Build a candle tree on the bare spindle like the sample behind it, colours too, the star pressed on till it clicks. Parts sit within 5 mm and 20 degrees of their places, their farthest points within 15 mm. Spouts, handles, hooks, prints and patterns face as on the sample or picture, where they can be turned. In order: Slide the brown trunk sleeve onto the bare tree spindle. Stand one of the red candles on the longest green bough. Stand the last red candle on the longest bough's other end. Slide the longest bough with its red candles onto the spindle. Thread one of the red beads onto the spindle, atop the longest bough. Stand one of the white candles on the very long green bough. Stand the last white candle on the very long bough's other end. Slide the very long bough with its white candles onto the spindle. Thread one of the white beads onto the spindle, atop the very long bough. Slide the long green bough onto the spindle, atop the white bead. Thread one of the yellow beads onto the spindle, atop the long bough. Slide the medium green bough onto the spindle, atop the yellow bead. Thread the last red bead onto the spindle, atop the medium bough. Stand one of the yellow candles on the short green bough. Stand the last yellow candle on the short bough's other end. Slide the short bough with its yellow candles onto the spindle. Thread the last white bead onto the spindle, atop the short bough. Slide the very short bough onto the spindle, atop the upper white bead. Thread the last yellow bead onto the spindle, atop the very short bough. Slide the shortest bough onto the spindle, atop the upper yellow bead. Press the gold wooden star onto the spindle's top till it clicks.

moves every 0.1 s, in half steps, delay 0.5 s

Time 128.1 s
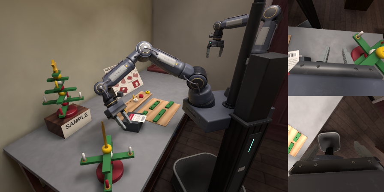C527 R642578568500600500596500528110e692504509 L480630413559576472457499410039e500546470

L544512567502460502500
L544514565500460502500e513484516
L544514565500460502500e515482518
L542512565500460502500e516480513
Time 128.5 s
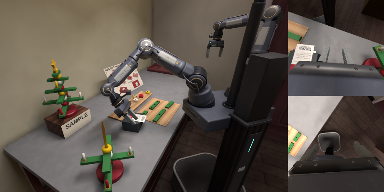C527 R642578568500600500596500528110e692504509 L490634427563577490485500401039e502542472

L542512565500460504500e518478509
L544514567500458504500
L542514565500460502500
L542512563500460502500
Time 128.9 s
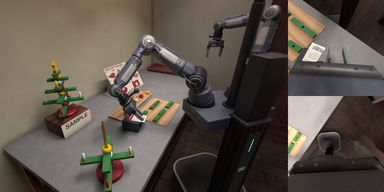C527 R642578568500600500596500528110e692503509 L499637441561578508514500401039e505538475

L540512563500460502500
L540512563498462502500
L540514563498462502500
L540514563498460502500
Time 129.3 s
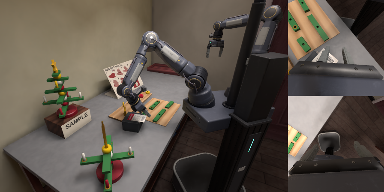C527 R642578568500600500596500528110e692504509 L508640455555580526543500410039e509533477

L540514563500460502500
L538518561500462502500
L534526555498466502500e498504512
L525534535498476502500e485522517
